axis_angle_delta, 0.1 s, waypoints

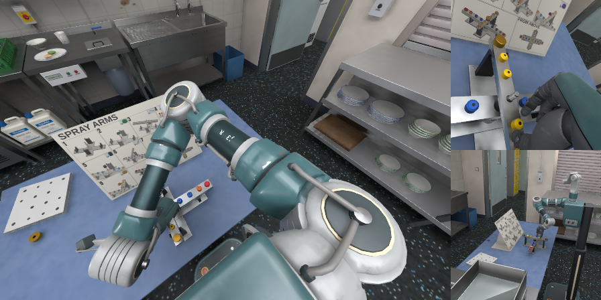R 312 54 122, 1 -2 -100, 80 -60 2, 11, tips 15 28 124, 15 66 126, 6 43 70, -10 39 63, -22 39 58. Base. Head -35 54. Camera 113 -43 647, 48 -33 -81, -57 -82 0

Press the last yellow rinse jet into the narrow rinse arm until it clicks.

position: 0.0 0.0 0.6; rotation: -0.01 0.00 1.00 0.7; gripper: 0.6; thumb: 0.0 0.5 0.0; index: 0.0 -0.6 0.0; middle: 0.0 0.0 0.4; ring: 0.0 0.1 0.3; little: 0.0 0.0 0.0
base: 0.0 0.0 0.0
head: 0.6 -0.1
